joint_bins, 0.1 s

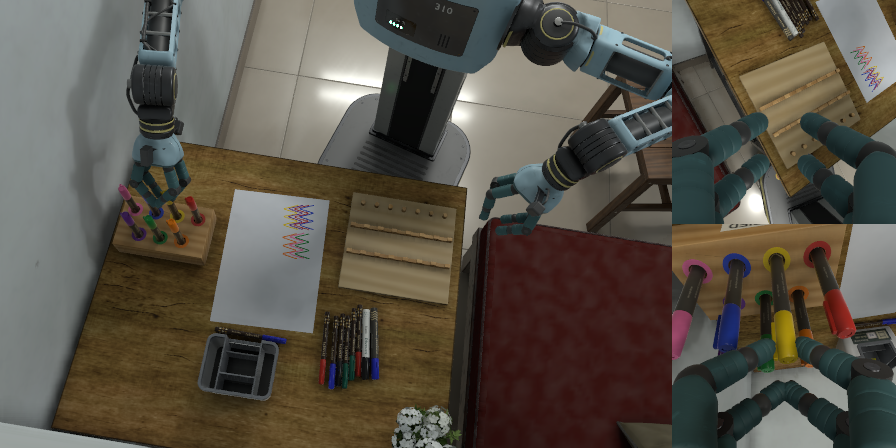R joints 104 56 -102 84 91 -55 -71, 649 -294 171, 55 18 -81, -21 98 8, 10, tips 18 -12 128, 19 14 131, -19 5 127, -19 -4 127. L joints 72 94 -53 127 -73 73 -63, 421 284 222, 38 -36 -85, -20 -93 31, 23, tips 19 20 131, 19 -19 131, -19 -20 131, -19 19 131. Torso joints 576. Base. Camera 957 171 1235, -36 -13 -93, -44 90 4

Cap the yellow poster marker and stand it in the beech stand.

127 127 129 126 130 128 127 1 128 128 128 128 128 128 128 128 128 128 128 128 128 128 128 128 128 128 128 52 128 128 128 128 128 128 128 128 128 128 128 128 128 128 128 128
